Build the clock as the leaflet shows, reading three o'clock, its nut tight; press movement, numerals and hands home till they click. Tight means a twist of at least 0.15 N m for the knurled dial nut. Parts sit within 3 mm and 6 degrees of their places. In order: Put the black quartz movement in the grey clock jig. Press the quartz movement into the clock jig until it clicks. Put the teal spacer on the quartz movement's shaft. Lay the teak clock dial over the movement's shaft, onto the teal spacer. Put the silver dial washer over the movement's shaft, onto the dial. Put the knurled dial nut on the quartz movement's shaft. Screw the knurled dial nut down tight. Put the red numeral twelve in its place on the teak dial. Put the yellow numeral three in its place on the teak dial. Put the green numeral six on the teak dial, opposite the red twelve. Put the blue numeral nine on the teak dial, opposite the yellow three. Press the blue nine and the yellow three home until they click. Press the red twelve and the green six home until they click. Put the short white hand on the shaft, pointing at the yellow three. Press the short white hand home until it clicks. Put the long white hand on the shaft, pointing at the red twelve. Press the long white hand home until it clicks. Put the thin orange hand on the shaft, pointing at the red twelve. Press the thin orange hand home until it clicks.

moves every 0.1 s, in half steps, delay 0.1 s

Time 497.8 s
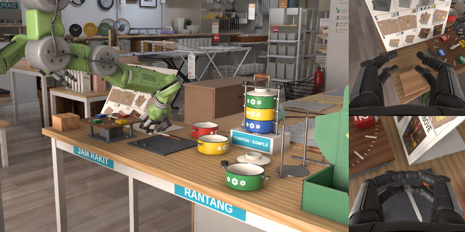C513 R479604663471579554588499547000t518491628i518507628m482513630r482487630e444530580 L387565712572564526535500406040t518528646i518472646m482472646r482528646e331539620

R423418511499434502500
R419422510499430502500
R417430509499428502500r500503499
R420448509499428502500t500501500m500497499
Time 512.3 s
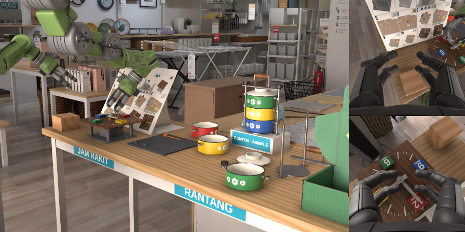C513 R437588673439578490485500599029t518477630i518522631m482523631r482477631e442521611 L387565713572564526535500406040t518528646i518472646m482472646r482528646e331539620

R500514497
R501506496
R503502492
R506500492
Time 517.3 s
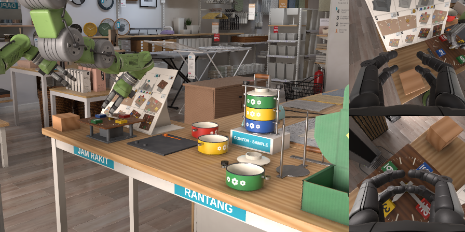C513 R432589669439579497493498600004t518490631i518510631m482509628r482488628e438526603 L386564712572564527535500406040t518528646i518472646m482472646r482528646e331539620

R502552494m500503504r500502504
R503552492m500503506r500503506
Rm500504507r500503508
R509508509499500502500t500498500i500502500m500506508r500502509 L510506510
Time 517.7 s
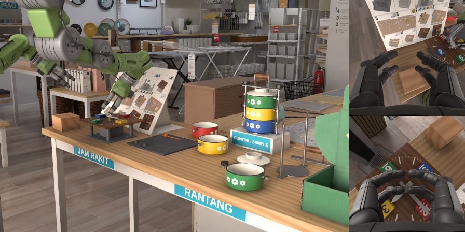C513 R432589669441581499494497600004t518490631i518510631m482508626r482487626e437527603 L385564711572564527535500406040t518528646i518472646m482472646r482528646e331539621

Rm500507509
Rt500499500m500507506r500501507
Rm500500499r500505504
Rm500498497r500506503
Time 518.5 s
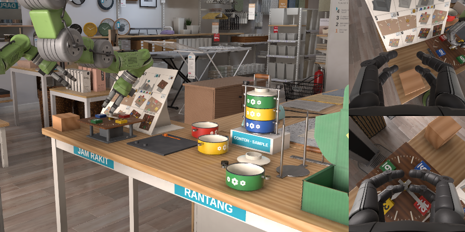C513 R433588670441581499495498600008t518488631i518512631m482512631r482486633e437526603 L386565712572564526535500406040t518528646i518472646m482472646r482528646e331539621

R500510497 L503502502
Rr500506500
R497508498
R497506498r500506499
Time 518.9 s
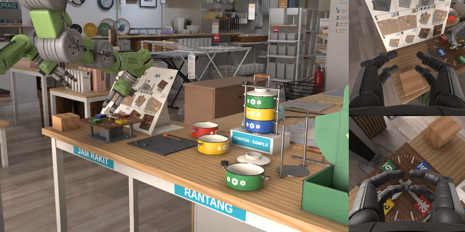C513 R433588670441581498494498600008t518488631i518512631m482512631r482488633e437526602 L387565712572564526535500406040t518528646i518472646m482472646r482528646e331539621

R497504498r500505499
R497502498
R496494495499498504500r500505498
R494484491497496508500
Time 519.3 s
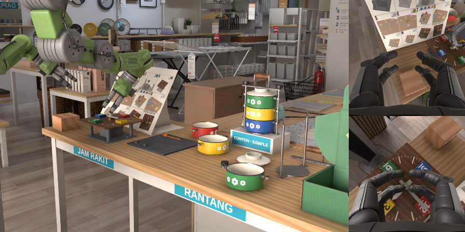C513 R433588669440580498494498600007t518488631i518512631m482512631r482490632e437527602 L387565712572564526535500406040t518528646i518472646m482472646r482528646e331539621

R495484494r500501498
R498492496r500499499
Rr500496500
hold
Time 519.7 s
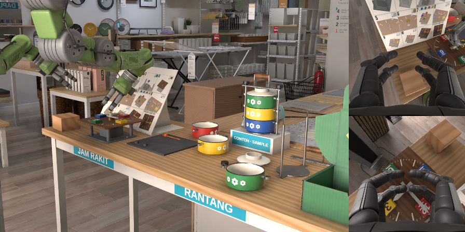C513 R432586669438579496493499600007t518488631i518512631m482512631r482492630e437525602 L387565713572564526535500406040t518528646i518472646m482472646r482528646e331539621

hold
hold
Rr500499500
R498500499
hold
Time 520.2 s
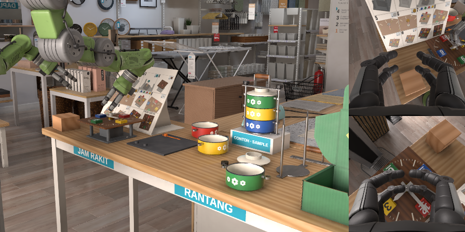C513 R432586669438578496493499600007t518488631i518512631m482512631r482489631e437525602 L387565713572564526535500406040t518528646i518472646m482472646r482528646e331539621

hold
R500488497t500498500i500501500m500501500r500499500
R504480495500504500500t500493500i500507500m500507500r500493500
R530490482499520502500t500493500r500493500
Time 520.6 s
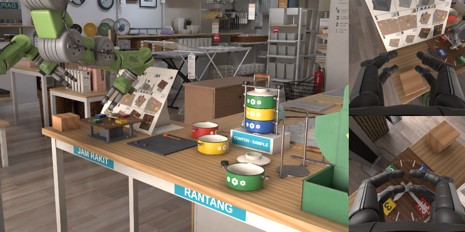C513 R432584669438578496493499600009t518487631i518512631m482512631r482488631e437524602 L387565712572564526535500406040t518528646i518472646m482472646r482528646e331539620

R558506468499536502500
R574518459500546500500
R579524459500550500500
R580528464500550500500
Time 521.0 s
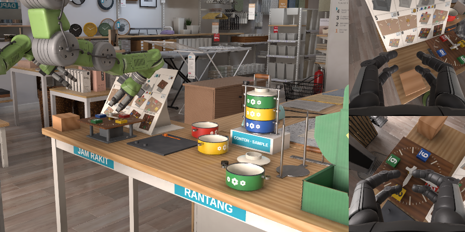C513 R445586663439578513521500598022t518481631i518519631m482518631r482481631e439527593 L387565712572564526535500406040t518528646i518472646m482472646r482528646e331539620

R580528474500550500500
R583526488498552499500
R584526504498552499500
R583526518500552500500
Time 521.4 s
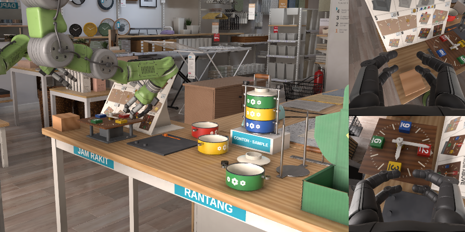C513 R463592660448578535556501583022t518481631i518519631m482519631r482481631e442533583 L387565712572564526535500406040t518528646i518472646m482472646r482528646e331539621

R584526531501552498500
R586526538500552497500
R582524540500550497500
R567518534500542497500
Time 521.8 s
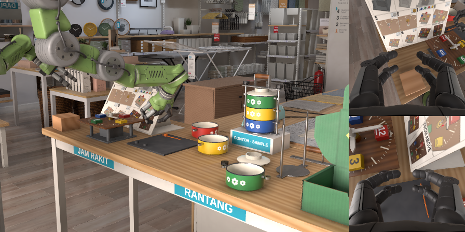C513 R483598667464578551583502555022t518481631i518519631m482519631r482481631e448534583 L387565712572564526535500406040t518528646i518472646m482472646r482528646e331539621

R547512524500530497500
R523506512501516498500
R506500505501506498500
hold
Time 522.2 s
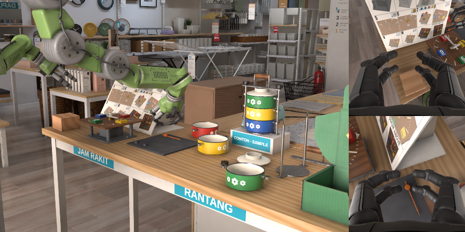C513 R492601671475578557592501539022t518481631i518519631m482519631r482481631e451534586 L387565712572564526535500406040t518528646i518472646m482472646r482528646e331539620

hold
hold
hold
R496498499
R496498499
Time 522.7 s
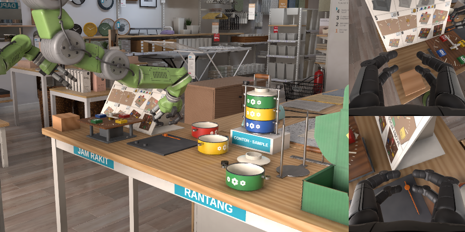C513 R492601672475578557592501539022t518481631i518519631m482519631r482481631e451534586 L387565712572564526535500406040t518528646i518472646m482472646r482528646e331539620

hold
hold
R500508497
R500520497500502500500
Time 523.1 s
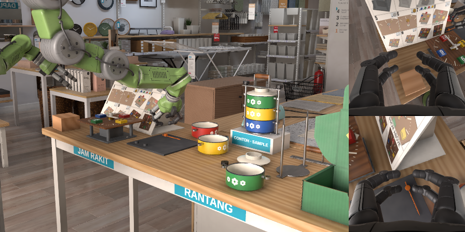C513 R492601672475578557592501539022t518481631i518519631m482519631r482481631e451534586 L387565712572564526535500406040t518528646i518472646m482472646r482528646e331539620

R502532497
R502536497
R501532498
R498526499
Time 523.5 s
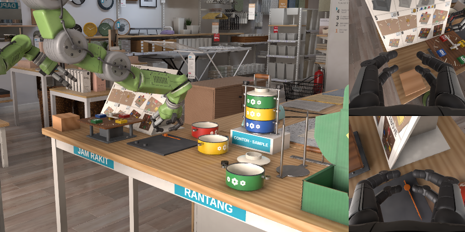C513 R492608671475579557592501538022t518481631i518519631m482519631r482481631e452535587 L387565712572564526535500406040t518528646i518472646m482472646r482528646e331539620

R497518498
R498510499
hold
hold
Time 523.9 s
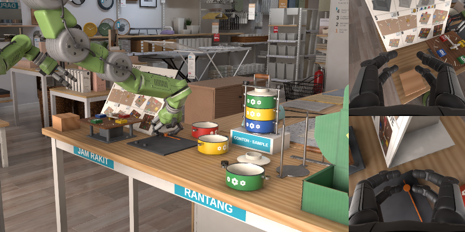C513 R492612672476578557592501538022t518481631i518519631m482518631r482481631e453535588 L387565712572564526535500406040t518528646i518472646m482472646r482528646e331539620

Rm500501500
hold
R500500497t500506500i500495500m500495500r500505500
R500502497
R499502494i500495500r500505500
Rt500501498i500496498m500496498r500504498
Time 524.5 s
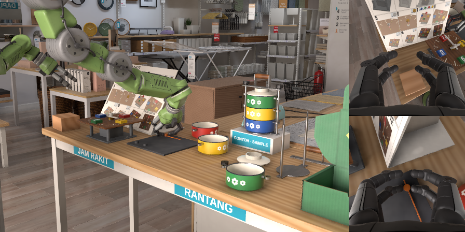C513 R492612672476579557592501538013t518486631i518515631m482516631r482485631e453535588 L387565712572564526535500406040t518528646i518472646m482472646r482528646e331539621

Rt500507495i500486492m500486492r500514492
Rt500514490i500478484m500477484r500523484
Rt500515490i500478483m500474481r500525481
Rt500508495i500487491m500478485r500522485
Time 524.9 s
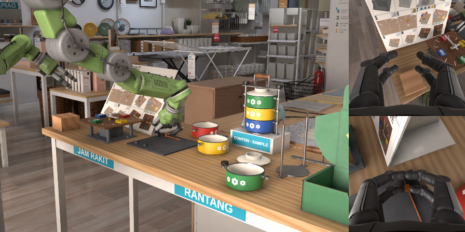C513 R492612671476579557592501538000t518493626i518505625m482513629r482487629e453535587 L387565712572564526535500406040t518528646i518472646m482472646r482528646e331539621

R498494499t500495505i500508506m500499502r500501502
R498484499t500494505
R486466492501490498500t500494504m500499502
R461450482501472498500
R439442471502458501500m500497500e484500488
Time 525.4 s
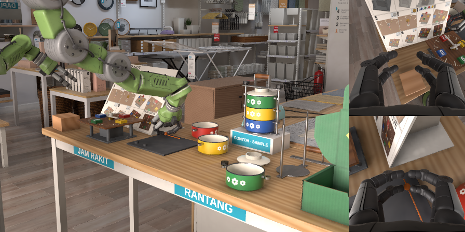C513 R491609670475579556591500541007t518488630i518511630m482514632r482486632e452535586 L387565712572564526535500406040t518528646i518472646m482472646r482528646e331539620

R428444463502446501500t500501500m500497499
R420448460500440500500t500501500m500496499r500503499
R419450461499440502500m500496498
R421452470499440502500
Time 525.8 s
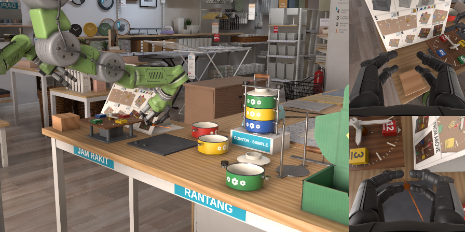C513 R476597663457579544571499571009t518488630i518512631m482514632r482486632e447535583 L387565712572564526535500406040t518528646i518472646m482472646r482528646e331539620

R420456481500438503500m500496497r500503498
R417460495500436503500r500504498
R418466507499434502500
R418470522499432502500r500504498
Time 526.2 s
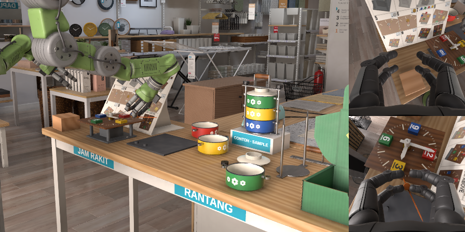C513 R458588658442579521533499594009t518488630i518512631m482513631r482486632e444530587 L387565712572564526535500406040t518528646i518472646m482472646r482528646e331539621

R418474532499430502500
R420478536499432502500m500496497r500505497
R421480537502436501500
R441490527502452501500
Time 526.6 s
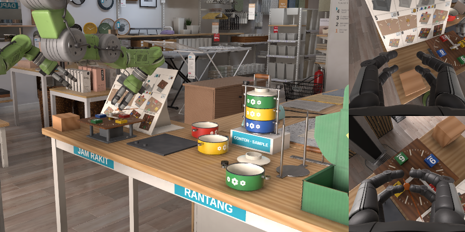C513 R441583664439578489482500598009t518488630i518512631m482513631r482487631e442520604 L387565712572564526535500406040t518528646i518472646m482472646r482528646e331539620

R470506511500478500500
R494512498
R501506496r500505498
R502500497m500495498
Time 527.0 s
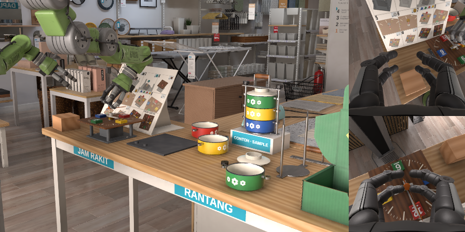C513 R433584667443578476461500592009t518488630i518512631m482513631r482487631e439517613 L386565713572564526535500406040t518528646i518472646m482472646r482528646e331539620

Rr500506497
hold
hold
hold
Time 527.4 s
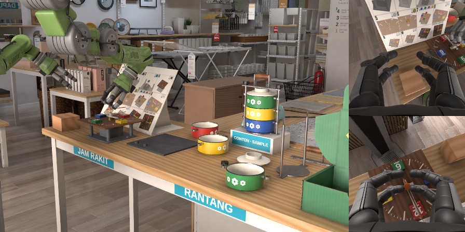C513 R433584667442578476462500592009t518488630i518512631m482513631r482487631e439517613 L387565712572564526535500406040t518528646i518472646m482472646r482528646e331539620

R501498496m500494497
hold
hold
hold
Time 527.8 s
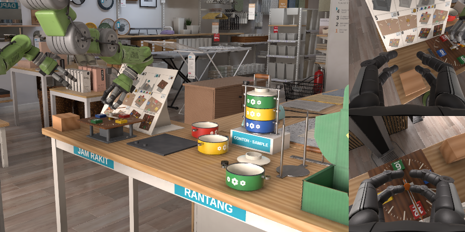C513 R433584667442578477462500592009t518488630i518512631m482513631r482487631e439517613 L387565712572564526535500406040t518528646i518472646m482472646r482528646e331539620

R500500497500502500500
R498504499500504500500m500493497r500506497
R500508497500506500500
R500508497
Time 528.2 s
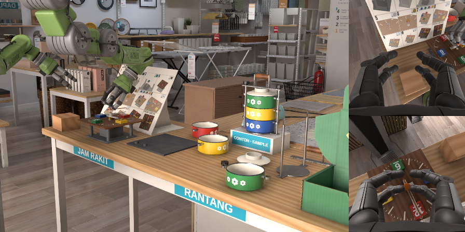C513 R433585667442578478464500593009t518488630i518512631m482513631r482487631e439518612 L387565713572564526535500406040t518528646i518472646m482472646r482528646e331539620

R500506497
Rr500507497
R500500497
R500500497
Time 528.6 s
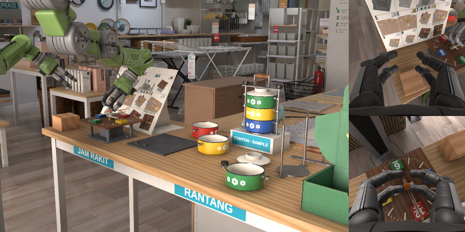C513 R433586667442578478465500594009t518488630i518512631m482513631r482487631e439519612 L387565712572564526535500406040t518528646i518472646m482472646r482528646e331539620

Rm500492496
hold
R501500496
Re500508497
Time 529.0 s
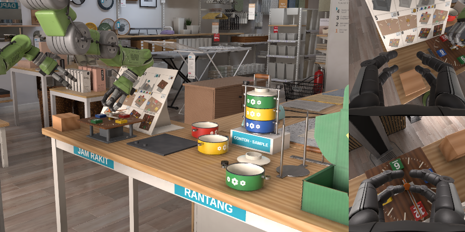C513 R433586667442578478465500594009t518488630i518512631m482513631r482487631e439519612 L387565712572564526535500406040t518528646i518472646m482472646r482528646e331539620

R500500497
hold
R500500497
R498502496
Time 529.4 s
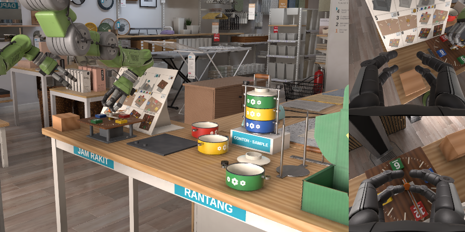C513 R433587667442578478465500594009t518488630i518512631m482513631r482487631e439520612 L387565713572564526535500406040t518528646i518472646m482472646r482528646e331539621

Rr500508496
hold
hold
hold
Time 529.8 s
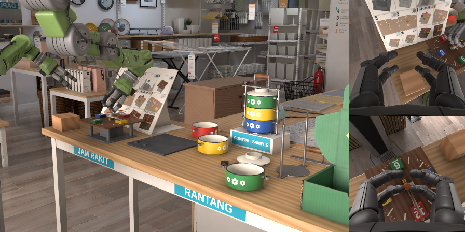C513 R433587667442578478465500594009t518488630i518512631m482513631r482487631e439520612 L387565712572564526535500406040t518528646i518472646m482472646r482528646e331539621

R500500497m500491495
hold
hold
hold
